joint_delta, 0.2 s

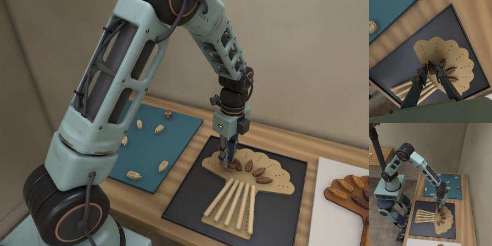R joints 25 31 9 109 -7 39 -83, 475 -142 62, 1 0 -100, 94 -33 1, 21. Torso joints 385. Base. Camera -148 -301 674, 72 35 -60, 43 -90 -1

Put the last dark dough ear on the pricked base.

R499518498501495482500499
